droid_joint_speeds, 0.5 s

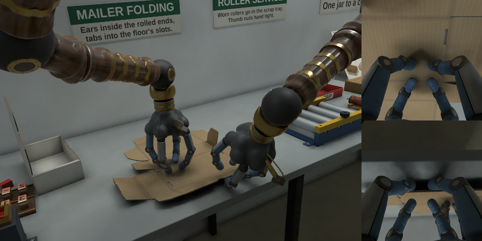R joints 43 56 -139 116 0 -77 64, 485 -71 831, 56 4 -82, 57 70 43, 43, tips 0 -31 179, 31 0 179, 0 31 179, -31 0 179. L joints 26 57 -105 79 61 -72 16, 635 47 821, -3 -1 -100, -71 70 2, 40, tips 0 30 179, 31 0 179, 1 -30 178, -29 1 178. Torso joints 527. Base. Camera -94 362 1283, 83 -41 -38, -47 -88 -8

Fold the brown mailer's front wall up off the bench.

[0.01, 0.19, 0.16, 0.07, 0.30, 0.20, -0.09, 0.77, 0.000, 0.000, 0.000, 0.000, 0.000, 0.000, 0.000, 0.000, 0.000, 0.000, 0.000, 0.000, 0.00, 0.00, 0.00, 0.00, 0.00, 0.00, 0.00, 0.72, 0.000, 0.002, 0.000, 0.000, 0.000, 0.000, 0.000, -0.003, 0.001, -0.004, -0.002, 0.003, 0.001, 0.000, 0.000, 0.000]
